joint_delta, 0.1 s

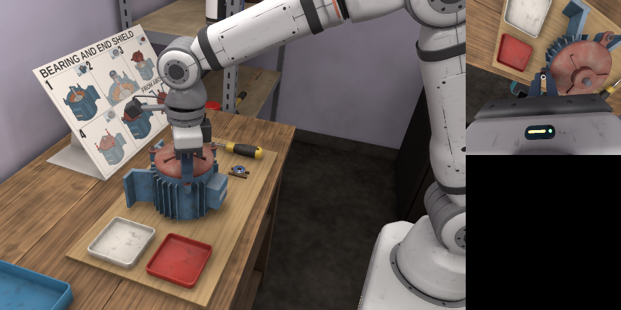R joints -17 20 100 0 61 -22, 547 150 156, -1 0 -100, 63 -77 -1, 10. Torso joints 395. Camera 227 622 602, 35 -74 -57, -89 -46 5

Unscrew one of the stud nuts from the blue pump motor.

R499500500497500202490
